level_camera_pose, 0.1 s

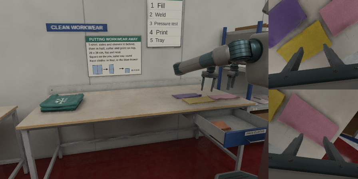R 899 376 1507, 0 99 13, 79 -8 61, 70. L 652 376 1444, -5 99 11, 97 8 -23, 70. Base. Camera 1285, 0 24 97, 100 2 0
R725594627500599513579492561070 L663594611495599511597508477070 B500500500

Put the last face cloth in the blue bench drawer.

R722595628501600508588495547073 L657595612496600508600504493073
